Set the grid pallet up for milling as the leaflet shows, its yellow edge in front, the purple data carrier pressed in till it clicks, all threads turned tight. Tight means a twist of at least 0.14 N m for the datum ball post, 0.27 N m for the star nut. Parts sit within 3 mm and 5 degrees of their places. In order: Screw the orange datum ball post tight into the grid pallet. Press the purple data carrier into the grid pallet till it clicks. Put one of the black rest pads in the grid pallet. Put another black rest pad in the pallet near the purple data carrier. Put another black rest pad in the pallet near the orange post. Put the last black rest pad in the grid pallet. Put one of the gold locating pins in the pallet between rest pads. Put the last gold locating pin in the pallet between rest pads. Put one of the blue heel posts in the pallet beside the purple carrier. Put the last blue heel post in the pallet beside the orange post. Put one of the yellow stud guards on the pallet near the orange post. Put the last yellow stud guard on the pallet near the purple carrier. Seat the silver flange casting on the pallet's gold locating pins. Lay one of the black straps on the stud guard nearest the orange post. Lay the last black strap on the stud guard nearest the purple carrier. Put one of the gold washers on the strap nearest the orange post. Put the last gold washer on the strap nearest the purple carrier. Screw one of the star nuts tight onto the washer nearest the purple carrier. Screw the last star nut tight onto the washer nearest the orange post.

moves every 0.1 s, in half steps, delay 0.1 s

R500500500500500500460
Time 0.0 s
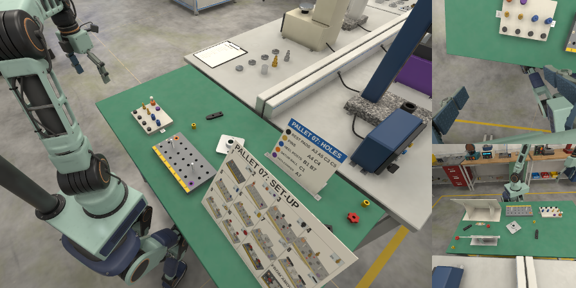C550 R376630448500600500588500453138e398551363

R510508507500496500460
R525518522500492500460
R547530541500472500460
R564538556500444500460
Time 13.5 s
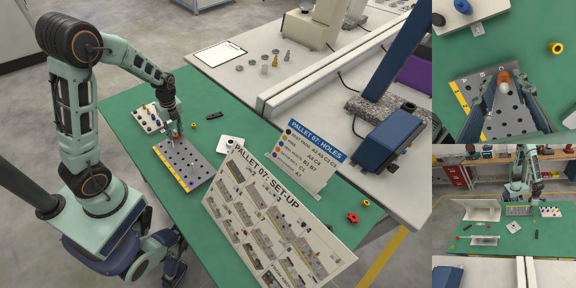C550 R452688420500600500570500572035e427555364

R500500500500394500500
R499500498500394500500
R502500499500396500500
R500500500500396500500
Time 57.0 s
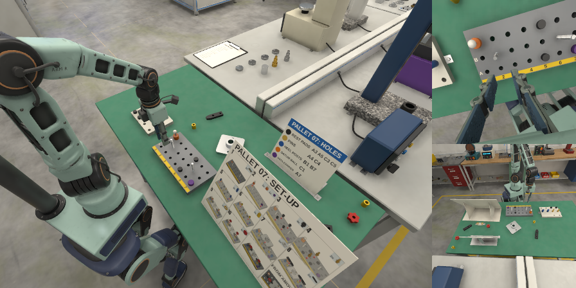C550 R441668404501600500561499421032e411548338

R434496590
R432500590
R432504590
R436508587
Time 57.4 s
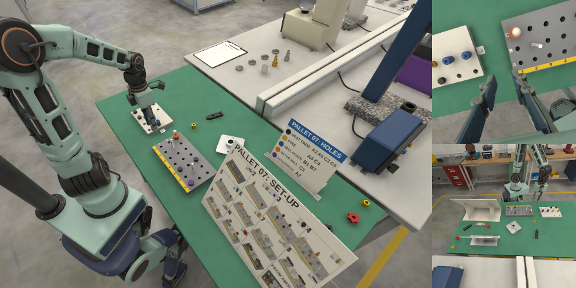C550 R427668423501600499561499421032e403549354

R436512589
R436518587e451526576
R438526587
R439536584
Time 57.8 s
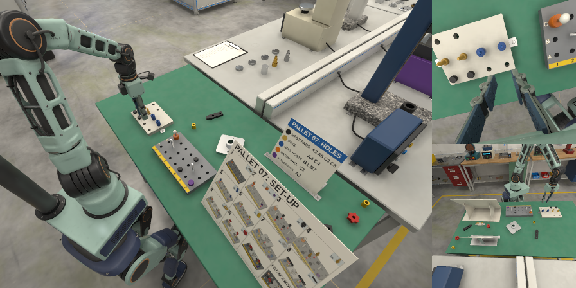C550 R413671442500600499561499421032e392555370

R445550576
R451564568
R471566544
R488560518
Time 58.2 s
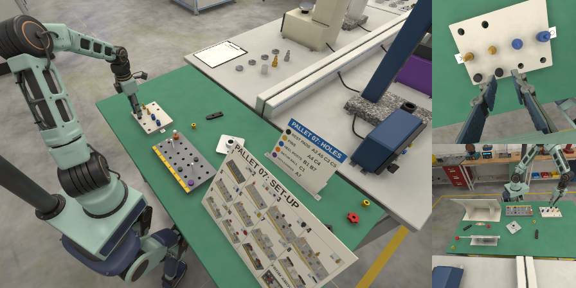C550 R402684455500600499561499421032e385564385

R497542505
R500524500
R502510499
R502504499
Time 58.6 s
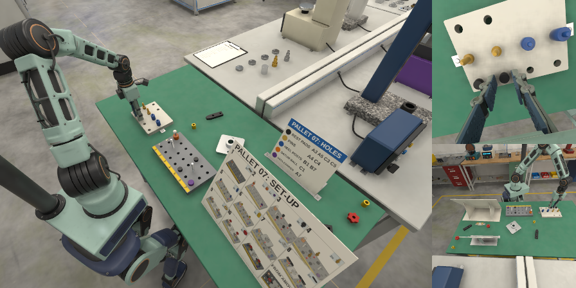C550 R402690456500600500561500421032e384566389

hold
hold
R500500500500500500468
hold
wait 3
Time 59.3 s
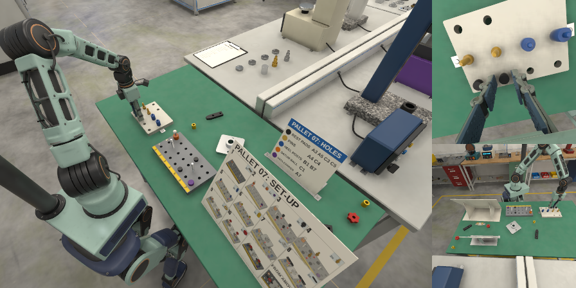C550 R402690456500600500561500421031e384566389

hold
hold
hold
R500498500
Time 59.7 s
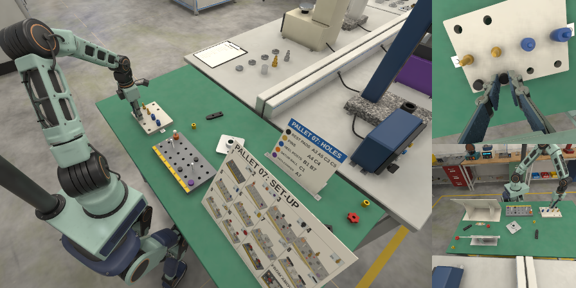C550 R402690456500600500561500421019e384566389

R500480500
R500458500
R512436490
R528426475
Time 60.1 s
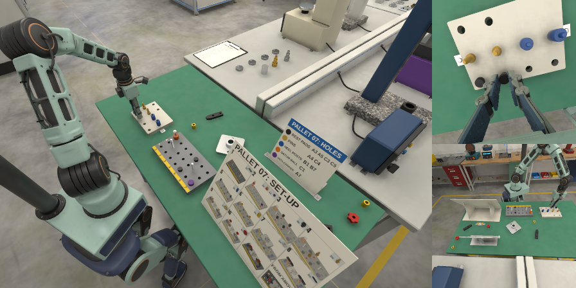C550 R402684456500600500561500421019e386563384

R550432458
R566448446
R574464439
R575474437
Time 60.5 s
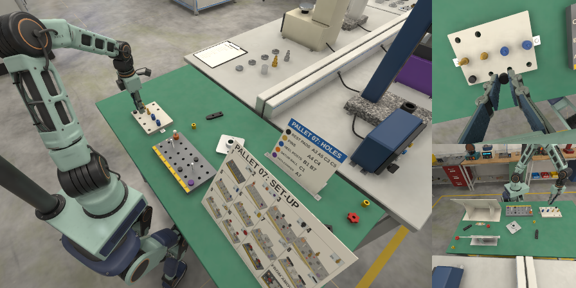C550 R414671446499600501561501421019e394555372

R579482434
R581488433
R581494433
R581498433
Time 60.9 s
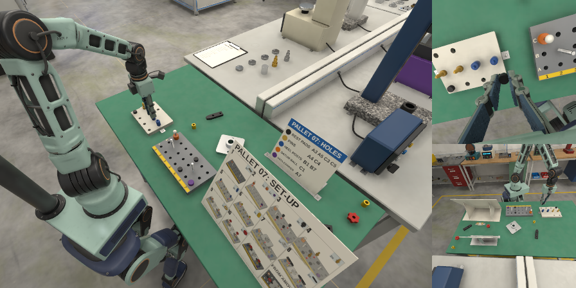C550 R431667432499600501561501421019e402551362

R579502434e517494479
R579506434
R577514434
R579522436
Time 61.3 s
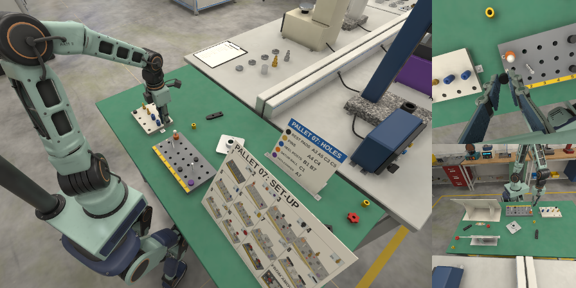C550 R449668418499600501561501421019e406550358

R575534441
R562546449
R540552466
R518548484
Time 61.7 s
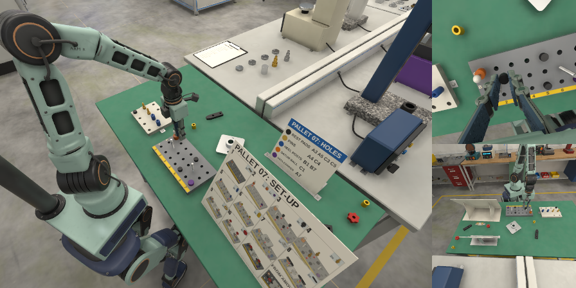C550 R464677405499600500561501421019e410552365

R503536497
R500522500
hold
R500502500
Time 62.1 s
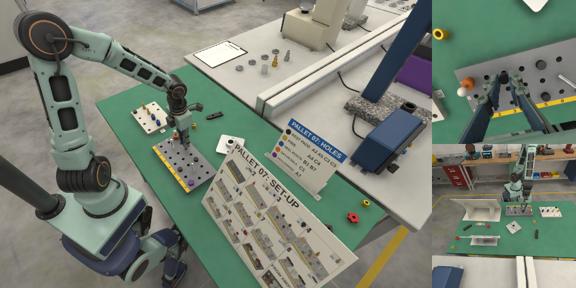C550 R465683404500600500561500421019e411553369

hold
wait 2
R498502501
R498506501
R498510501
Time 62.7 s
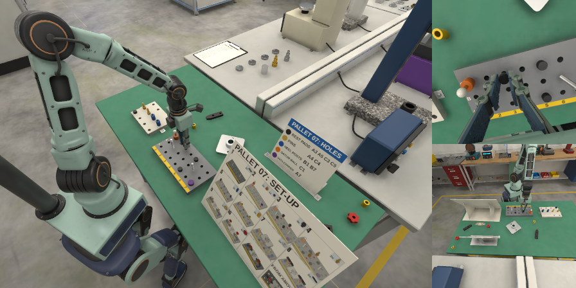C550 R465684405500600500561500421019e411554370

R499512498
R499512498
R500510500
R500510500
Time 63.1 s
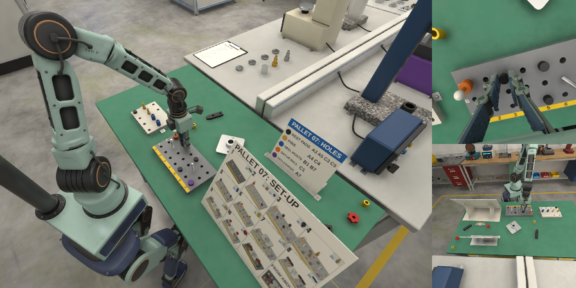C550 R465687404500600500561500421019e412554372

R500512500
R500512500
R500508500
hold
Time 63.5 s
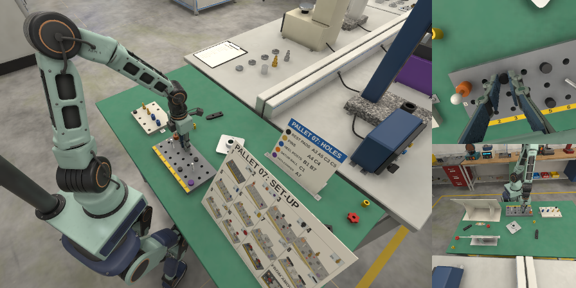C550 R465689404500600500561500421019e412555373

hold
R500502500500500500513
hold
hold
hold
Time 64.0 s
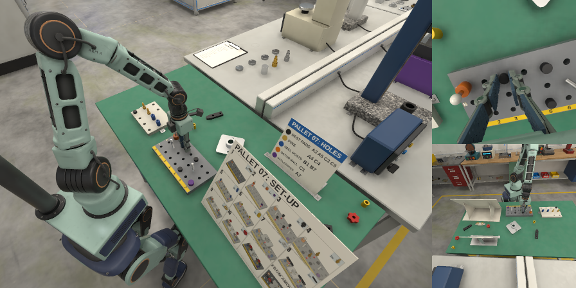C550 R464689404500600500561500421030e412555374

R500496500
R500478500
R497456503
R478440519
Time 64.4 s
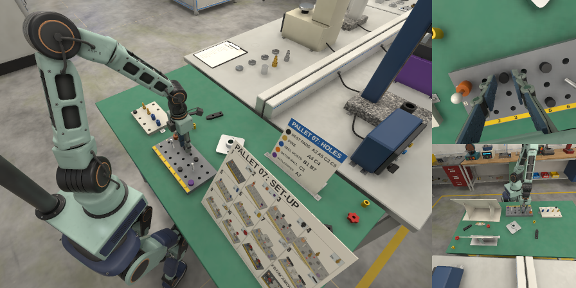C550 R464686405500600500561500421032e411554369

R461432536
R442440552
R432454561
R424468568
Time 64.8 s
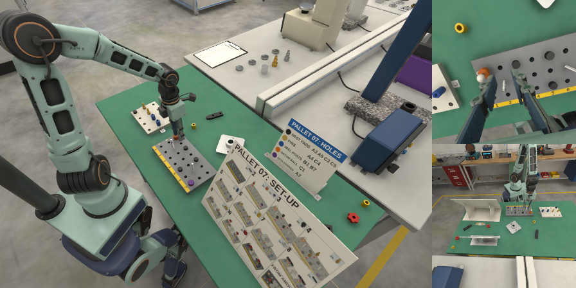C550 R455673413500600500561500421032e406550360

R422478568e472504510
R422486568e471508521
R420490571
R420494571
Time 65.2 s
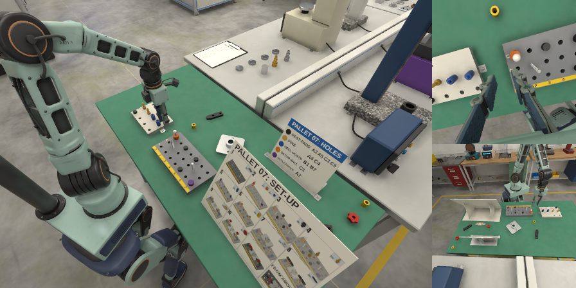C550 R438668428500600500561500421032e400552363

R422498570
R422504570
R420510571
R424514570
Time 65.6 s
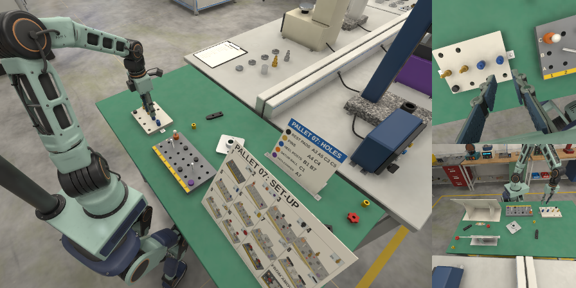C550 R421668443500600500561499421032e393555372

R422518568
R426528567
R427538565e457540554
R437552558
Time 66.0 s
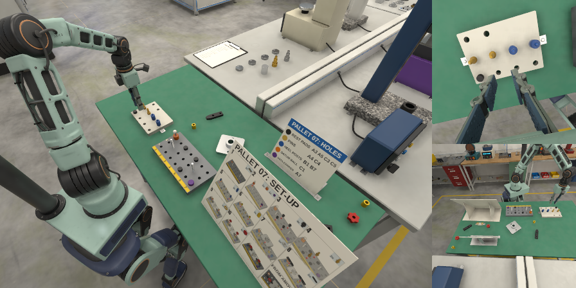C550 R404673458500600499561499421032e385563384

R447564548
R469564530
R489556512
R498536501
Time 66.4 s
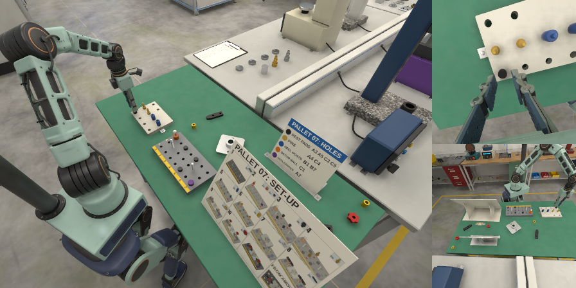C550 R394686466500600499561499421032e379571393

R502520499
hold
R502502499
hold
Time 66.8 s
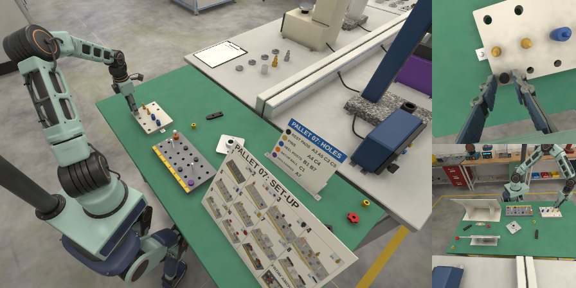C550 R394690466500600500561500421032e380572394

hold
R500500500500500500468
hold
hold
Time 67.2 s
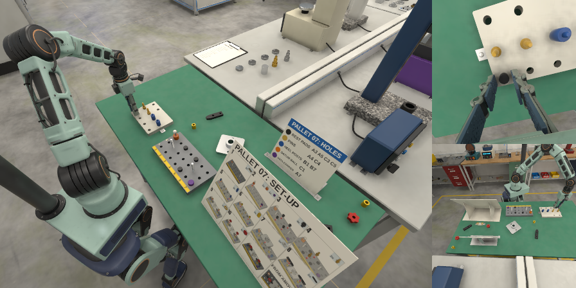C550 R394690466500600500561500421024e380572394

hold
R500498500
R500478500
R501454498
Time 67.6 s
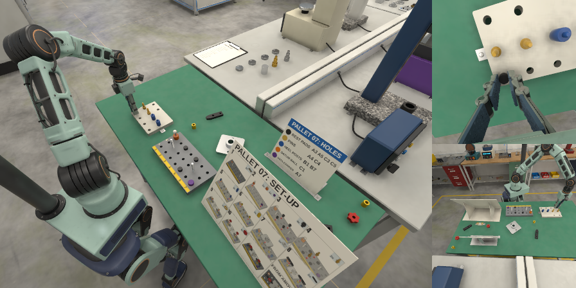C550 R394690466500600500561500421019e380571393

R513436480
R530436460
R547446439
R555460422
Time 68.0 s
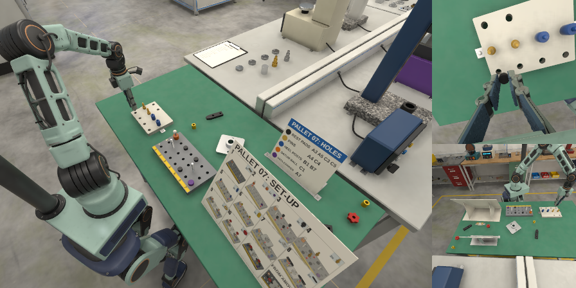C550 R399677460500600501561501421019e385562382

R559474416
R562482413
R564488413
R564492411
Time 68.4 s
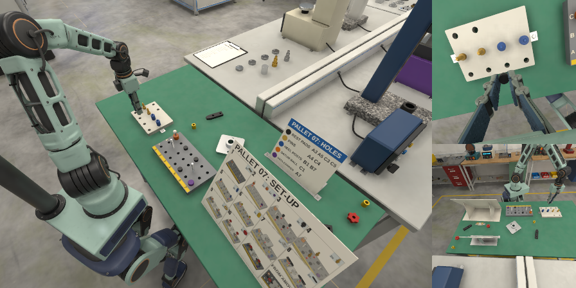C550 R412671442500600501561501421019e394553367

R564496411
R566500410
R566502410
R564506413
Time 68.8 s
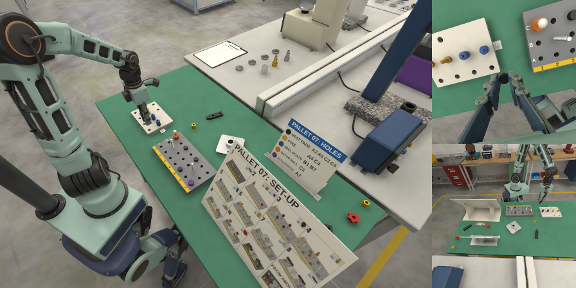C550 R426671423499600501561501421019e404549353

R562512413
R564516413
R562524413
R560532418
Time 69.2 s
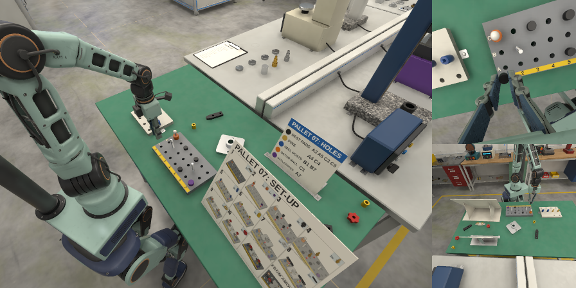C550 R440673404499600501561501421019e410548342

R544538442
R527540465
R514532483
R507520494
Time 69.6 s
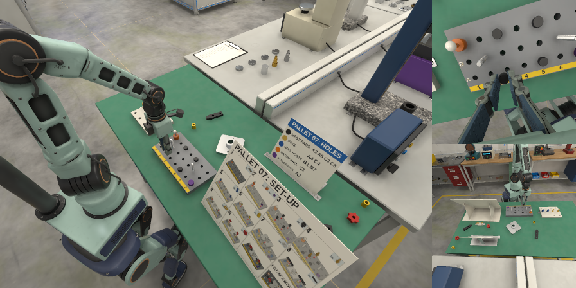C550 R448682393499600500561501421019e409548347

R502508499
hold
hold
hold
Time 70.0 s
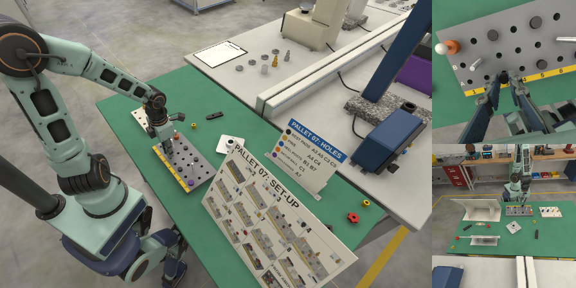C550 R449683392500600500561500421019e409548348

R500504500
R500506500e492502517
R500510500e491502519
R500510500e495502518
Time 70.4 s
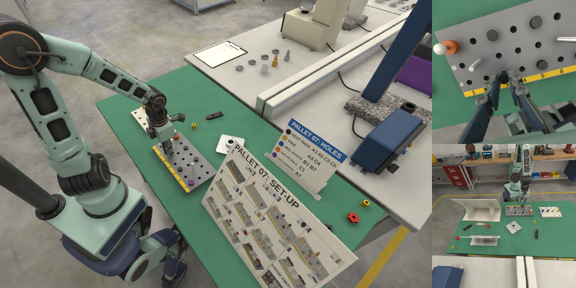C550 R449685392500600500561500421019e408549351

R500512500
R500510500
R500510500
R500512500
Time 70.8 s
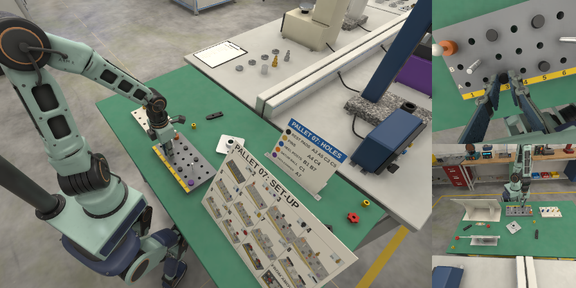C550 R449687392500600500561500421019e407549355

R500512500
R500508500
R500504500
hold
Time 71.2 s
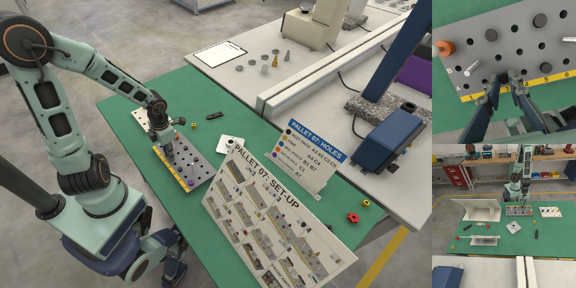C550 R449689392500600500561500421019e407550358

hold
R500500500500500500510
hold
hold
hold
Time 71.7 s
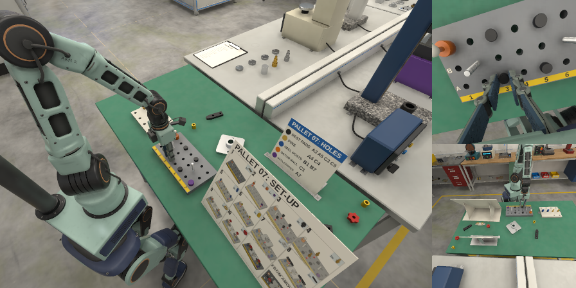C550 R449689392500600500561500421029e407550357

R498488501
R499464502
R492444515
R481432541
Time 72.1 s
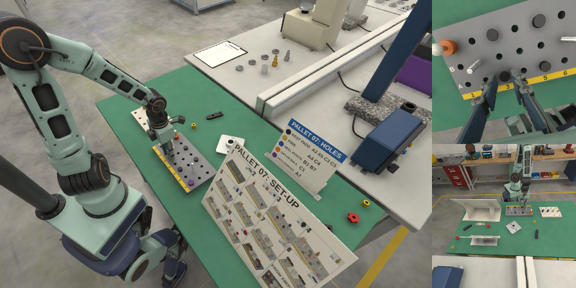C550 R448684393500600500561501421029e409548347

R469438565
R459450582
R453464590
R453474597
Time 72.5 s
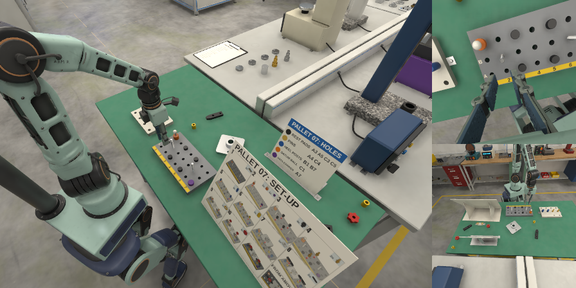C550 R441671407500600500561500421029e407548347

R453484597
R451490597
R452496595e453522576
R453500597
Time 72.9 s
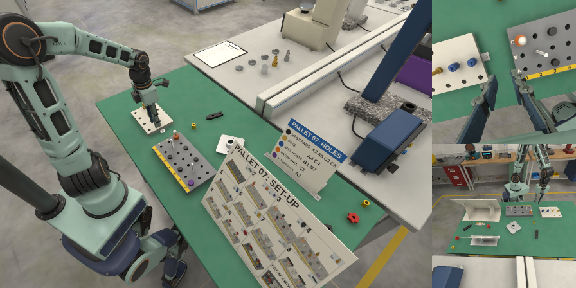C550 R430668428500600499561499421029e398552363

R451506597
R453512597
R456520594
R456530592
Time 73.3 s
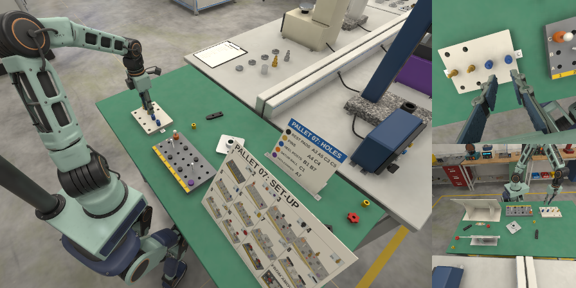C550 R420670449500600499561499421029e389560380

R461546576
R476566553
R489572528
R498564509
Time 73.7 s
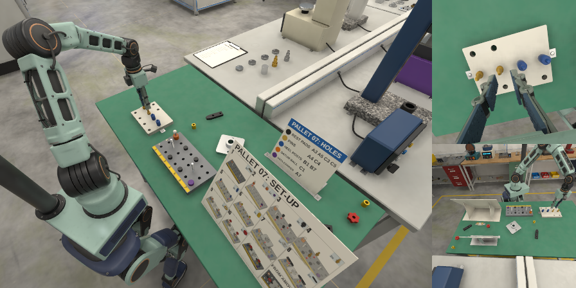C550 R412681463500600499561499421029e385569393

R502546499
R501528498
R500512500
R500504500
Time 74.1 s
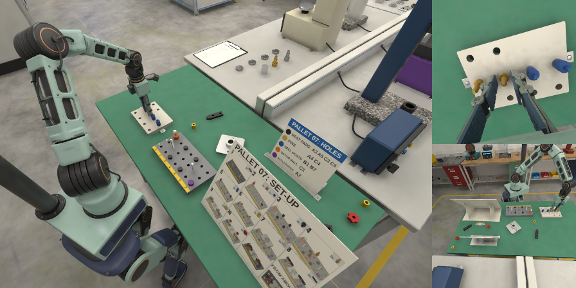C550 R412690464500600500561500421029e385571396

hold
hold
hold
R500500500500500500471
hold
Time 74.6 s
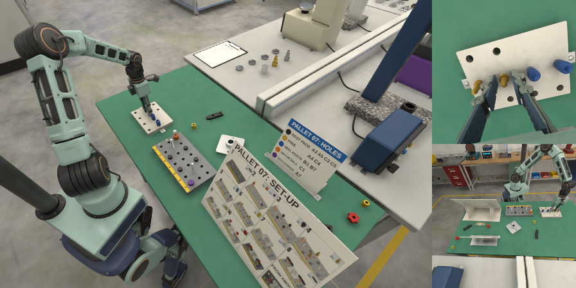C550 R412690464500600500561500421028e385571396

hold
hold
hold
hold
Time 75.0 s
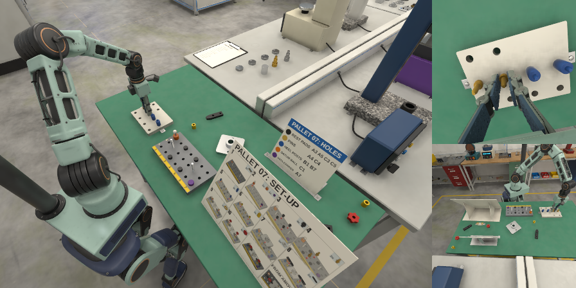C550 R412690464500600500561500421017e385572396

R502486499
R502464499
R507444488e498476471
R515436466
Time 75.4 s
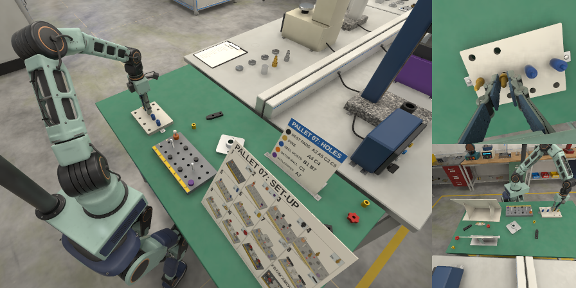C550 R413684463500600500561500421017e385569392

R527438442
R542452421
R547470411
R548480407
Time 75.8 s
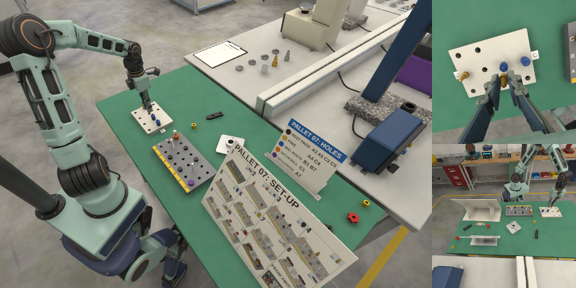C550 R421673447500600501561501421017e391558377

R548486405
R550490405
R551494404
R551498404
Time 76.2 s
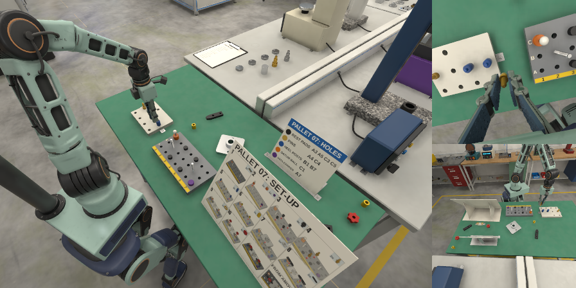C550 R432671427500600501561501421017e400551362

R551500402
R550504405
R550510405
R550514406
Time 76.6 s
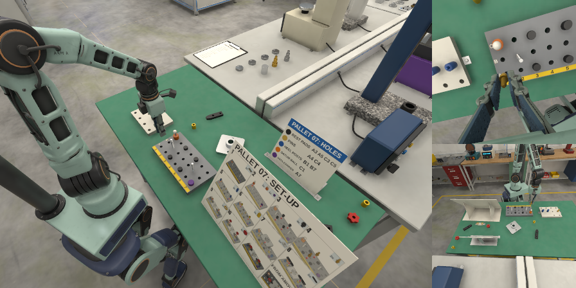C550 R443672406499600501561501421017e409548345

R550522406
R547530410e518502462
R537536427e508502491
R525540451
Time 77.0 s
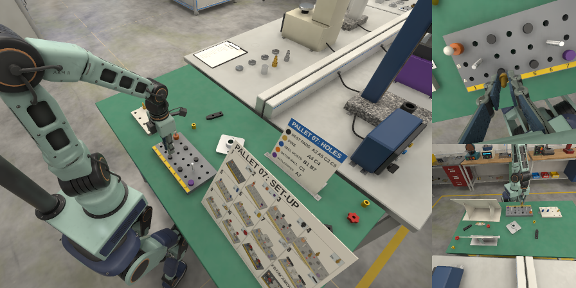C550 R453678387499600501561502421017e413548337

R516534477
R508524491
R503512497
hold
